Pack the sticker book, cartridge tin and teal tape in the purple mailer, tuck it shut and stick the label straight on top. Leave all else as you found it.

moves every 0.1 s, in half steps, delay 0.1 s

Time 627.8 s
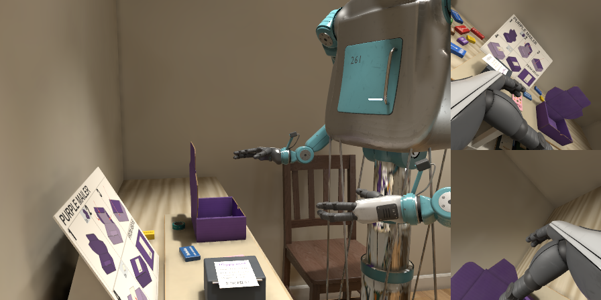C508 R520561603419504442442505582096t515488623i521606624m504606625e622510611 L568565466458507591588478542096t515512623i521394624m504394625e665514428

hold
B497496495
B490487483
B481475468
B473464455
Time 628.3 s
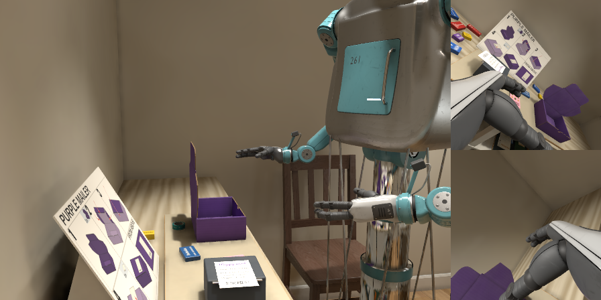C508 R524561610417504445445505583096t515488623i521606624m504606625e625510614 L567565471462507592589478539096t515512623i521394624m504394625e664514430

B468457446
B466455442
B467458445
B472464453
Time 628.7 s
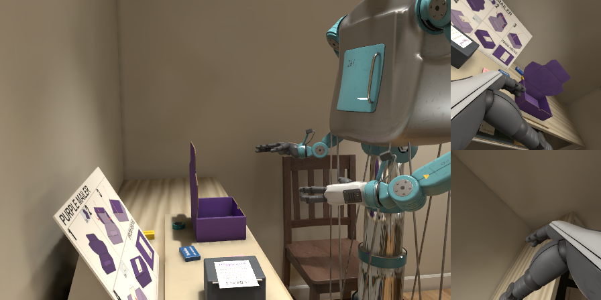C508 R546561649409504459459505591096t515488623i521606624m504606625e644510633 L566565504477507597595478524096t515512623i521394624m504394625e655514445

B479474466
B489486481
hold
hold
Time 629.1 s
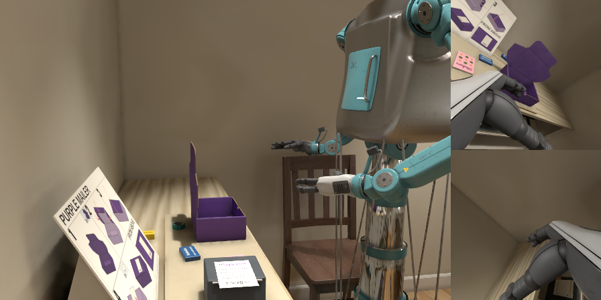C508 R561561667406503467468505594096t515488623i521606624m504606625e660510645 L568565522486507599596478515096t515512623i521394624m504394625e650514457

hold
hold
hold
hold
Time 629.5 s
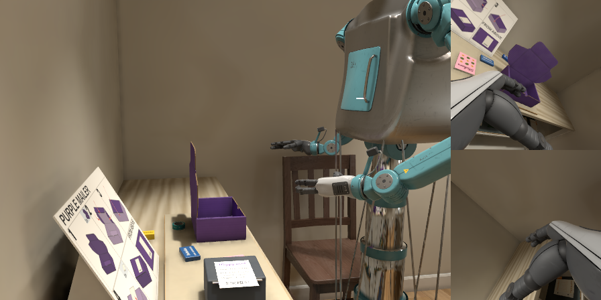C508 R560561666406504467467505594096t515488623i521606624m504606625e660510645 L567565520486507599596478516096t515512623i521394624m504394625e650514456

hold
hold
Li499500500m500507500
Li497500500m500533494
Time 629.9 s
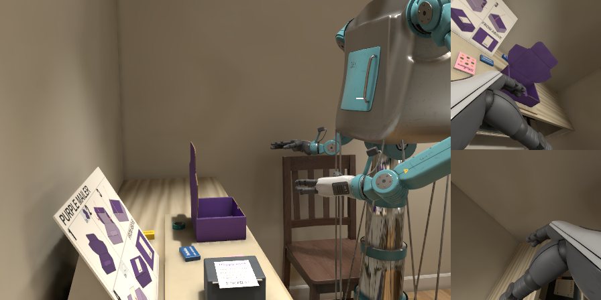C508 R560561666406504467467505594096t515488623i521606624m504606625e660510645 L567565520486507599596478516096t515512623i521394624m504394625e650514457

Li495500500m501556473
Li495500500m502551457
Lm502529460
hold
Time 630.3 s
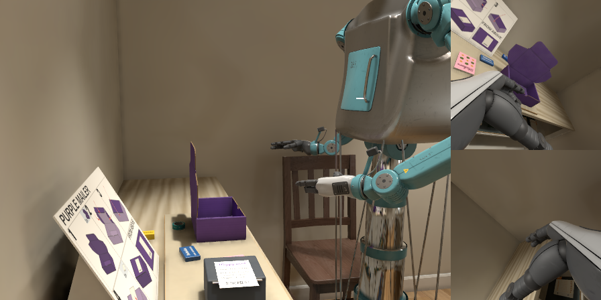C508 R560561666406504467467505594096t515488623i521606624m504606625e660510645 L567565520486507599596478516073t515512623i516395624m505452592e650514457

Lm500503491
Lm500500494
hold
hold
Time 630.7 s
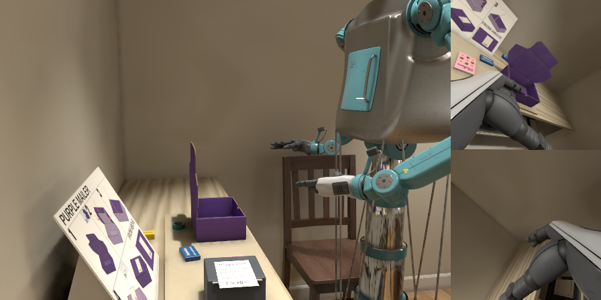C508 R560561666406504467467505594096t515488623i521606624m504606625e660510645 L567565520486507599596478516072t515512623i515395624m506457576e650514457

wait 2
Ri499500500m500495500
Ri497500500m500471496
Ri495500500m501446477
Ri495500500m502447460
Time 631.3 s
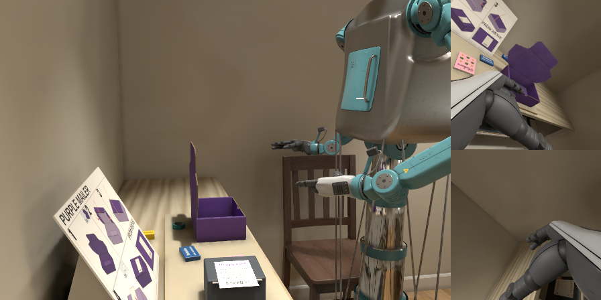C508 R560561666406504467467505594094t515488623i519606624m504588624e660510645 L567565520486507599596478516072t515512623i515395624m506456574e650514457

Rm502468455
hold
hold
Rm500499496
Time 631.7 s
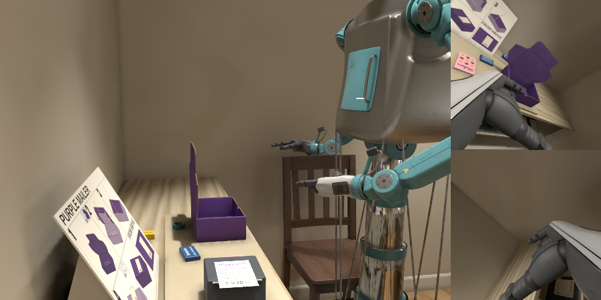C508 R560561666406504467467505594072t515488623i515605624m506544577e660510645 L567565520486507599596478516072t515512623i515395624m506456574e650514457

hold
hold
hold
R490500494499498498500t500501500i500495501 L484496504499498498500t500499500i500505501
R473498485499494498500t500506502i500488502 L462492510499494494500t500495502i500509502
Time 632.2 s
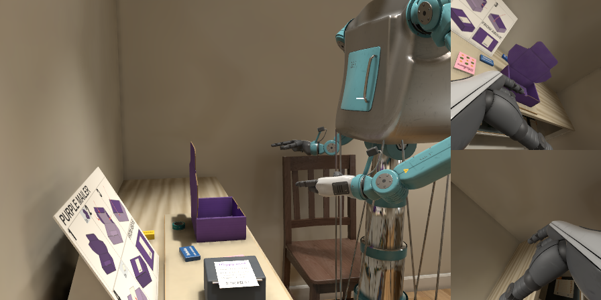C508 R560561666406504467467505594071t515488623i515605624m506543574e660510645 L567565520485507599596478516072t515512623i515395624m506456574e650514457

R451494470498490497500t500512501i500484501 L429486517497488486500
R432492458496486493500t500515501i500486500 L401478524494484481500t500493501i500503501
R413486444495482491500i500488500 L379466526491478475500t500492502i500506501m500500499
R400480433495476491500t500510499i500494500 L369458524486470471500t500498500i500501500m500501500
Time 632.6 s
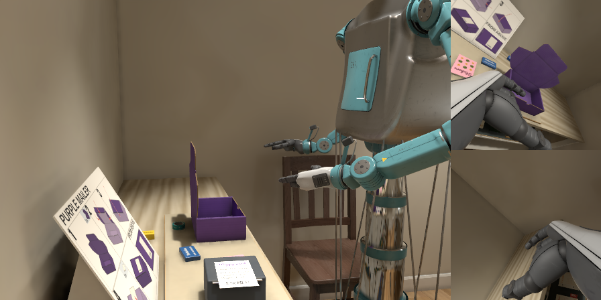C508 R546559657410507458458509590047t515503625i515586625m506543574e654513646 L547560525475513596590467528060t515504625i515404626m506456574e636514455

R396472426499474489500t500512500i500494500 L374452514480464470500t500499500i500501500
R398466422501474490500i500495500 L391450502476462470500t500491501i500507501m500500498
R406456420505472488500t500505500 L415448484472460472500t500500499i500499500m500499500e410474500
R410448420506472487500t500503500 L434446469470458476500t500495501i500505501m500500499e429480508
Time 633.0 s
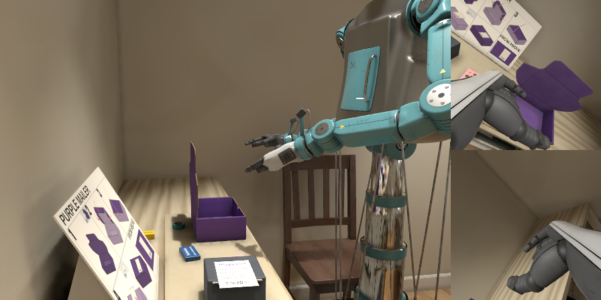C508 R524553640420513441443513581033t515514625i515579625m506543574e643518646 L522550526456535583570456556051t515499626i515409627m506456573e615510454

R415438420511472487500t500501500i500497500 L452442452468456481500t500504499i500495499m500500502e445486513
R419430419516472488500t500507499i500491499m500500498 L466440441465454488500t500499500i500501500m500500501e458492515
R428420422521472488500t500501500i500498500m500501500 L480436429465454495500t500494500i500505500m500500498e466492513
R436410424524472486500i500502500m500500501 L489432421465454499500t500490501i500510501e471490510
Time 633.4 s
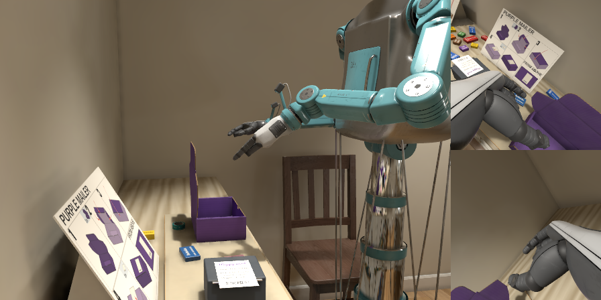C508 R508539623435527429428511569025t515518624i515573625m506544573e629523643 L514538513437556554544468584052t515499625i515408626m506456574e605507456

R450400432530476488500m500500501e411504505 L497426421465456504500t500504499i500495499m500500501e473490509
R460396442534478487500i500503500 L501420430466460508500e469490511
R472406456532484488500 L502420455469466511500e468490516
R484420468527488491500 L501424481475474512500e465492523
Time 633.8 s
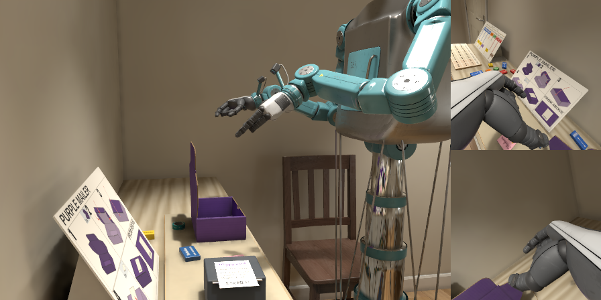C508 R499518610450548428419503559030t515516624i515578625m506544574e609522645 L513522498424561521519490598056t515501624i515404626m506456574e599504458

R492444482519492494500 L498442501484484512500
R498466492514496497500 L497462511489494509500
R500484496506498499500 L496480509494498506500
hold
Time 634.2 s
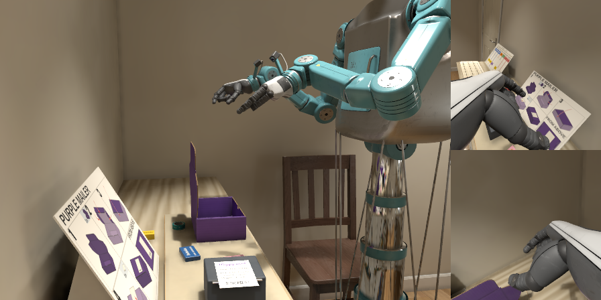C508 R498510608454557432417500556030t515516624i515578625m506544574e601520647 L513513499419557510512500599058t515502624i515404625m506456575e594504462

R500500500
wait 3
R500502500 L500502500
R500510500e500512493 L500510500e511526512
R500520500e501524486 L500520500e518550524
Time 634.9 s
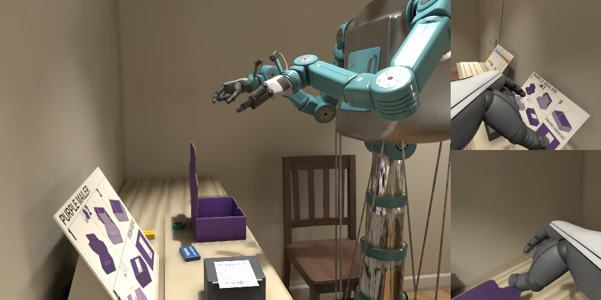C508 R498510608454557432417500556030t515516624i515578625m506544574e601520647 L513513499418557510512500599058t515502624i515404625m506456575e594504462

R500530500e499536487 L501530502e520564528
R500536500e499542487 L500536500e519568529
R500544500e500548488 L498544501e521572529
R500552500e504550486 L500552500e524574530
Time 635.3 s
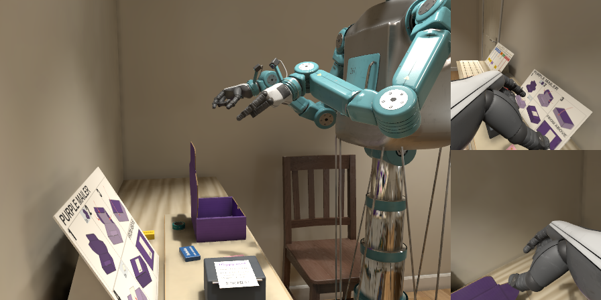C508 R498517608454557432417500556030t515516624i515578625m506544574e601529643 L513520499419557510512500599058t515502624i515404625m506456575e599520469

R499552498e503548489 L500552500500500500500e519570526
R499548498e502548492 L500548500e516564523
R500544500e499546494 L500544500e512560521
R500544500e499546494 L500544500e511558519
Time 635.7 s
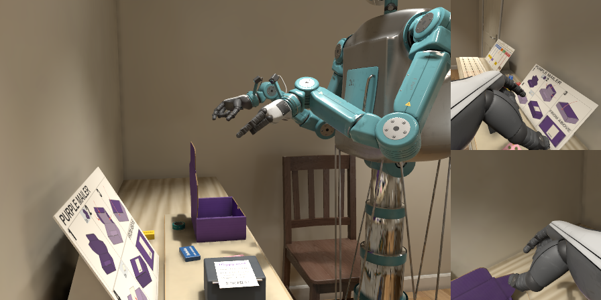C508 R498527608454557432417500556030t515516624i515578625m506544574e602537642 L512529499419558510512500599058t515502624i515404625m506456575e602531473

R500544500e499546494 L500544500e509556520
R500540500e497544495 L500542500e508556518
R500542500e497546495 L500542500e508556518
R500544500e499546494 L500544500e509556520
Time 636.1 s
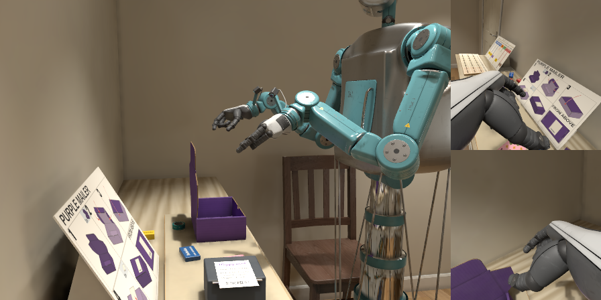C508 R498537608454557432417500556030t515516624i515578625m506544574e602550640 L512540499419557510512500599058t515502624i515404625m506456575e605546478

R500544500e497546495 L500544500e506554519
R500544500e497546495 L500542500e506554519
R500544500e497546495 L500546500e508556523
R500544500e497546495 L500546500e508556523
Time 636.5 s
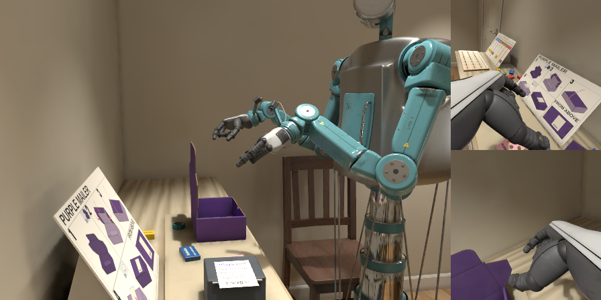C508 R498547608454557432417500556030t515516624i515578625m506544574e602559639 L513549499419558510512500599058t515502624i515404625m506456575e607558482

R500544500e497546495 L498544501e507554521
R500544500e497546495 L500542500e506552522
R500544500e497546495 L500544500e508554526
R500546500e497546495 L500544500e509554527
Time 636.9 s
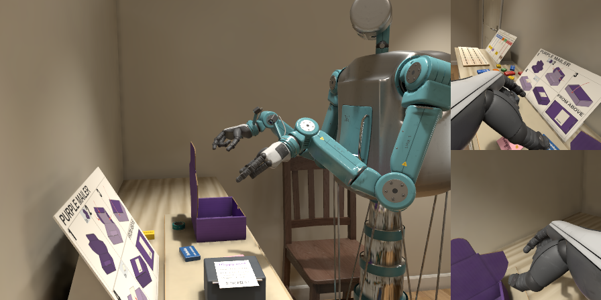C508 R498555608454557432417500556030t515516624i515578625m506544574e602567638 L512557499419558510512500599058t515502624i515404625m506456575e608567486

R500544500e497546495 L500542500e509552527
R500542500e497546495 L500542500e509552527
R500542500e496546493 L500544500e512552532
R500540500e496546493 L500540500e511550540
